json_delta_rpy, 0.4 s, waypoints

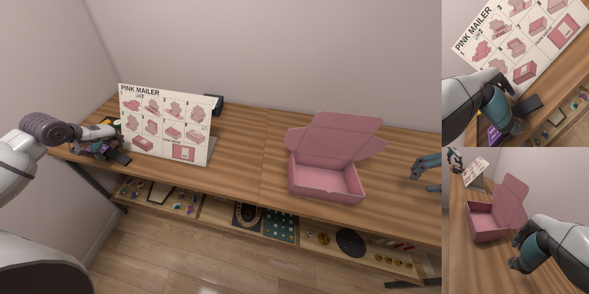R 599 -545 150, 6 19 -98, 70 69 18, 28, tips 21 34 153, 30 82 155, 6 82 155. L 509 586 76, 3 17 -99, -98 20 0, 47, tips 21 -12 153, 21 -104 154, 9 -54 93. Base. Head 14 49. Camera 164 19 637, 64 16 -75, 25 -97 0

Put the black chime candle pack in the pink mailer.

{"right": {"position": {"x": 0.1, "y": 0.0, "z": -0.2}, "grip": 0.24, "thumb": {"thumb_x": 0.2, "thumb_y": -0.6, "thumb_z": -0.2}, "index": {"index_x": 0.0, "index_y": 0.1, "index_z": 0.0}, "middle": {"middle_x": 0.0, "middle_y": 0.6, "middle_z": 0.4}}, "left": {"position": {"x": 3.6, "y": 0.8, "z": -36.7}, "grip": 0.27, "thumb": {"thumb_x": 0.0, "thumb_y": -11.2, "thumb_z": 0.0}, "index": {"index_x": 0.0, "index_y": 10.9, "index_z": 0.0}, "middle": {"middle_x": 0.0, "middle_y": 0.2, "middle_z": 0.5}}, "base": {"forward": -0.1, "left": -0.1, "turn_left": 0.0}}
